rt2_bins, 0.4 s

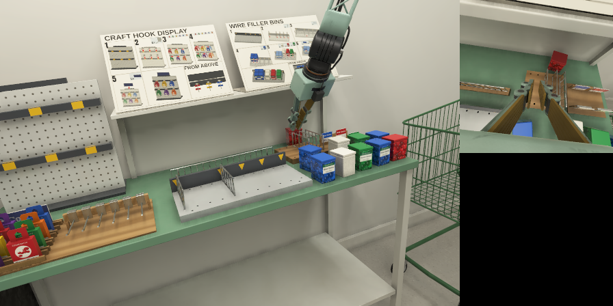R 787 415 150, 57 1 -82, 1 -100 -1, 16. Base. Camera -180 981 425, 91 -26 -32, -31 -94 -12

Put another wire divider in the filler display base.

0 141 104 112 128 128 128 232 128 128 128
